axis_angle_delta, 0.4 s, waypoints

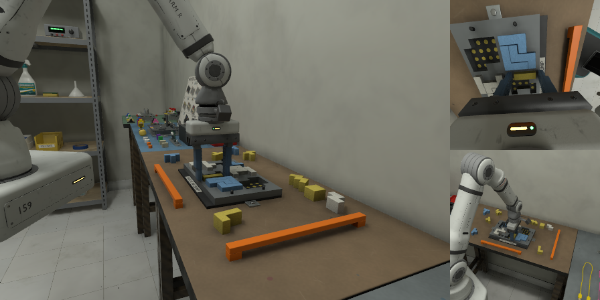R 500 114 35, 1 -1 -100, -89 -46 -1, 55. Camera 583 -454 221, -9 97 -22, 99 10 2

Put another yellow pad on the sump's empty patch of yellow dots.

position: 0.0 0.0 1.0; gripper: 6.1
